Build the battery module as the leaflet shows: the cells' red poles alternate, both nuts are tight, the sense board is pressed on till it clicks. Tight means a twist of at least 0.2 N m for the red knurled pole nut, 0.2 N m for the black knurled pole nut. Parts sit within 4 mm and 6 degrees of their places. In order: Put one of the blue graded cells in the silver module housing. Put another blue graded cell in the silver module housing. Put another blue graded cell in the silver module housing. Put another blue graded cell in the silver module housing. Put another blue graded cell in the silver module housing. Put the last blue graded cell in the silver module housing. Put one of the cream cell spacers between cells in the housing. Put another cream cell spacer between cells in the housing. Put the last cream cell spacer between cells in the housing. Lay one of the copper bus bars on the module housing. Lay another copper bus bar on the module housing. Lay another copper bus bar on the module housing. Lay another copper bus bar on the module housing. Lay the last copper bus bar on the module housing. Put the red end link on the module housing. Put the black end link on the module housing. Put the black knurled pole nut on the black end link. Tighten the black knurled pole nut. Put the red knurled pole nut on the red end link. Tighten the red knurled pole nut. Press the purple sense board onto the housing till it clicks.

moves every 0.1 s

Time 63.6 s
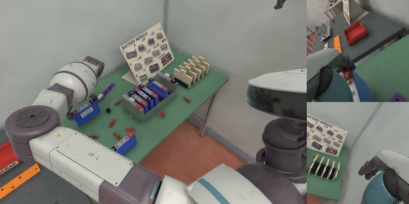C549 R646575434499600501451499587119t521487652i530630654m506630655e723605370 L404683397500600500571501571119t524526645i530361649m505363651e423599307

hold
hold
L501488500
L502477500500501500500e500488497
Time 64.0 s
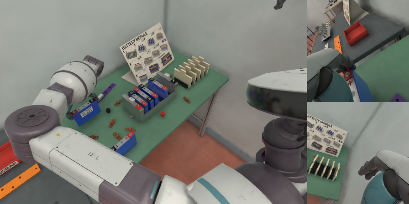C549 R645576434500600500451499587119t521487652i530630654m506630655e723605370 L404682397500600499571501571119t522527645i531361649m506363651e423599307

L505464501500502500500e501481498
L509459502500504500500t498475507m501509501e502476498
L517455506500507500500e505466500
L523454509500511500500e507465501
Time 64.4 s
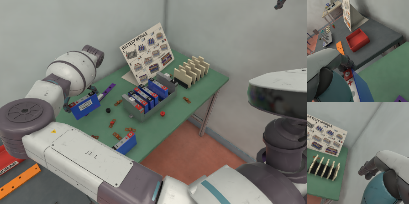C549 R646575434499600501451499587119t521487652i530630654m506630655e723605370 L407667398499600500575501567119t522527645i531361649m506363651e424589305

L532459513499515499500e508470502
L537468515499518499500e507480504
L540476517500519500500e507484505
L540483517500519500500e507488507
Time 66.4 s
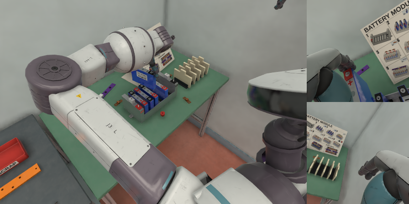C549 R646576434500600501451499587119t521487652i530630654m506630655e723605370 L487651433498600500581501441119t522526645i531361649m506363651e441575326

L531531513501515499500e507516515
L522538509501511499500e505521514
L512539505500506499500e504521512
L505533502500503499500t500476507e501518508
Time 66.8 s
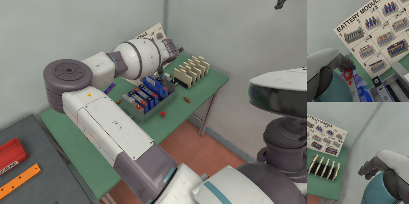C549 R646575434499600501451499587119t521487652i530630654m506630655e723605370 L498666437499600500569501428119t522526645i531361649m506363651e443583332

L502525500e500514504
L501515499501500500500e500511503
L500505499e500504501
Le500500500
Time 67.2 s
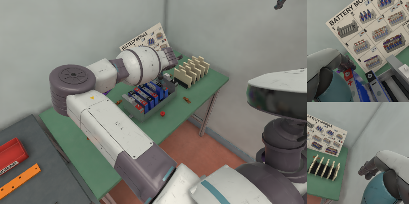C549 R646575434499600501451499587119t521487652i530630654m506630655e723605370 L498674437499600500569501427119t523527645i531361649m506363651e443588334

hold
hold
hold
L500497500
hold
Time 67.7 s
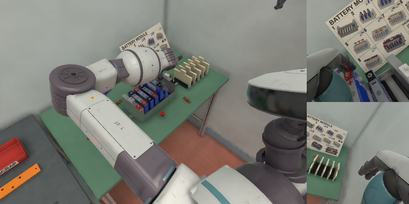C549 R646575434499600501451499587119t521487652i530630654m506630655e723605370 L498674437499600501569501428119t523527645i531361649m506363651e443587334

L501496499
L501496499
Li498526507m501508501
hold
hold
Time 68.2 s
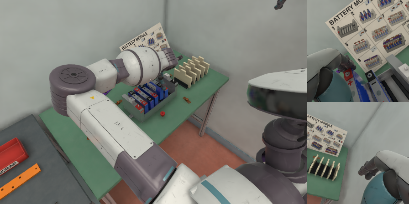C549 R646576434499600501451499587119t521487652i530630654m506630655e723605370 L498674437499600501569501428119t523527645i531361649m506363651e443587334

L501502500
L501507500
L500515500
L500518501e502509504
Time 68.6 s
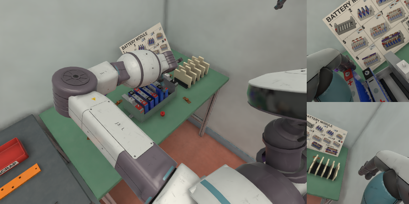C549 R646576434499600501451499587119t521487652i530630654m506630655e723605370 L498679437499600500569501427119t523527645i531361649m506363651e443590334

L500520500e503509505
L500516500e502510504
L500513499e501510503
L500507499e501505502
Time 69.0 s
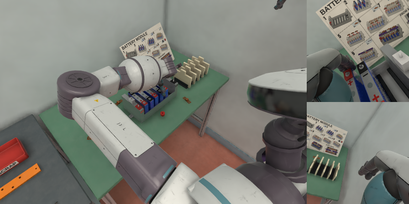C549 R646576434499600501451499587119t521487652i530630654m506630655e723605370 L498687438499600500569501428119t523527645i531361649m506363651e444594336

L500503499e501501501
Le500500500
hold
hold
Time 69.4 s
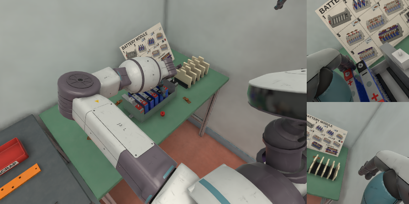C549 R646576434499600500451499587119t521487652i530630654m506630655e723605370 L498688438499600501569501428119t523527645i531361649m506363651e444595336

L500500499t504480507i498520506m501506501
Lt498494502i499507502m500502500
Lt499500500i500499500m500499500
Lt499501500
Lt499501499i500501500m500500499
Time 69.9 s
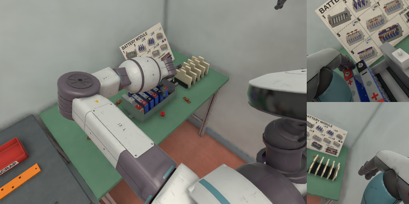C549 R646575434499600501451499587119t521487652i530630654m506630655e723605370 L498688437499600501569501428119t523528645i531358648m506361650e444595336

Lt500501499i500501500m500500499
L500500500t499502497i500499498m500497497
Lt497505496i499493494m500492494
Lt496509493i499489490m500489491
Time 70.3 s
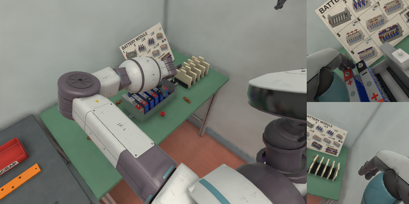C549 R646575434499600501451499587119t521487652i530630654m506630655e723605370 L498688437499600500569501428119t522532642i531356645m506357647e444595336

Lt498507493i499492493m500491493
Lt500502498i500497497
L500499500t501498502m500499499
L500490500
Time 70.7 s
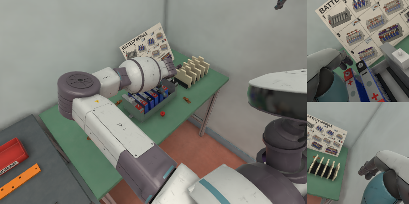C549 R646575434499600501451499587119t521487652i530630654m506630655e723605370 L498688437499600501569501428119t521537637i530349638m506348640e444595336

L500479499t501499502e499485496
L496468490500504500500
L492464478500510500500
L485474464500517500500e467483456
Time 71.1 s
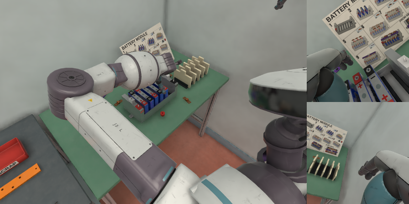C549 R646576434499600500451499587119t521487652i530630654m506630655e723605370 L497677434499600501564501423119t522536639i530349638m506349640e440588330

L481487455500522500500e462490445
L478497449499524499500e461497438
L478500448499524499500e462502433
L479502448499524499500e467503432
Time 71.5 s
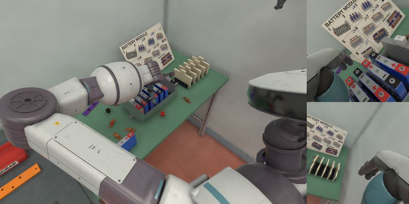C549 R646576434499600501451499587119t521487652i530630654m506630655e723606370 L489673414499600501536501407119t522536639i530349638m506349640e424586305

L479500449499525499500e471504429
L479501449499525499500e477503430
L479502448499524499500e481504429
L479501448499524499500e486505430
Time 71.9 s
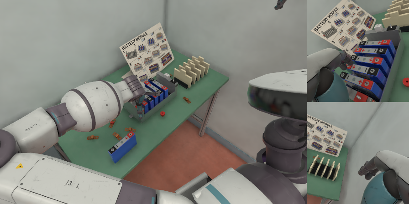C549 R646576434499600501451499587119t521487652i530630654m506630655e723606370 L480674393499600501502501400119t522536639i530349638m506349640e414587277

L478501449499525499500e490504430
L479501450499524499500
L480501451499523499500
L480501451498523499500
